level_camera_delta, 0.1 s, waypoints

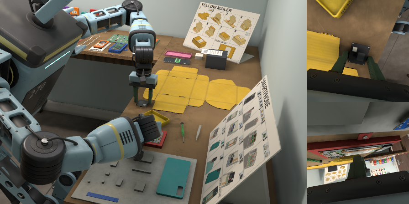R -15 635 964, -8 55 83, -100 0 -10, 0. L -17 661 1230, 1 100 -1, -97 1 24, 51. Base. Camera 676, 2 48 88, 100 -4 0

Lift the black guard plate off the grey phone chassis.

R500500500 L500490500500499502501 B500500500
